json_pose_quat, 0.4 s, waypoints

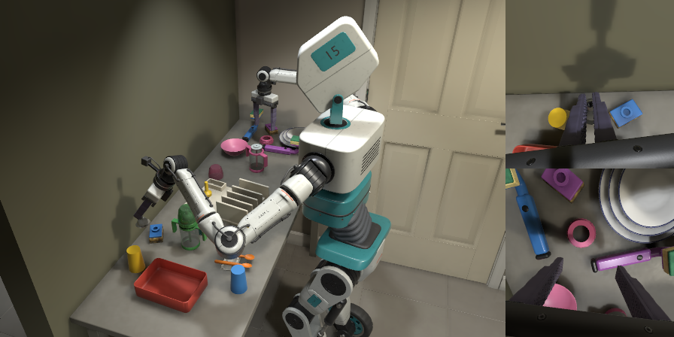R 583 -374 121, -1 1 -100, -99 13 1, 90. L 552 497 170, 55 23 -80, 35 -94 -3, 11. Base. Camera -458 1311 1119, 47 -71 -53, -84 -54 -2
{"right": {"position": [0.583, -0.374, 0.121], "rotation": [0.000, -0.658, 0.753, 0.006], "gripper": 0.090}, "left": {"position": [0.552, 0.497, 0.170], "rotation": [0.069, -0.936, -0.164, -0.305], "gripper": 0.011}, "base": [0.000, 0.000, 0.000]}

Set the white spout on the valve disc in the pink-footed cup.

{"right": {"position": [0.601, -0.419, 0.072], "rotation": [0.002, -0.581, 0.814, -0.002]}, "left": {"position": [0.559, 0.393, 0.179], "rotation": [0.028, -0.954, -0.061, -0.291], "gripper": 0.008}}
